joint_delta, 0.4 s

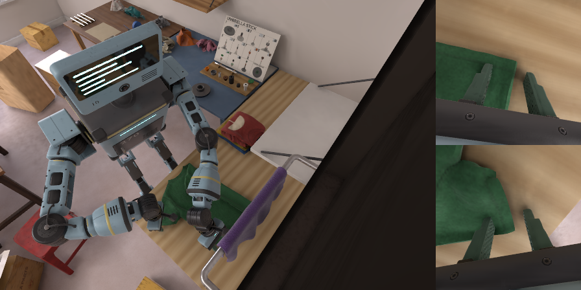R joints 109 39 -97 112 -103 81 -155, 450 -155 794, 0 0 -100, 76 -65 1, 42. L joints 106 -7 -94 43 -126 67 -108, 702 -14 797, 50 10 -86, 21 -98 1, 45. Torso joints 382. Base. Camera 895 -152 1854, -46 35 -81, 65 76 -4

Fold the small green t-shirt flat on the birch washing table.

R497497498505495500509490 L499510500511502501501489 B500500500
